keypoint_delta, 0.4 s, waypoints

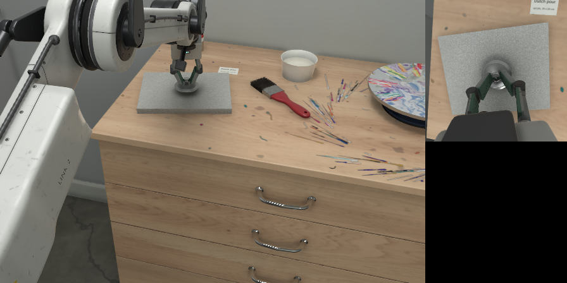R -62 659 1189, -2 95 31, 100 0 7, 20. Camera 711, 1 59 81, 100 -1 0

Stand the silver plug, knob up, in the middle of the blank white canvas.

R501512500519500501479500498
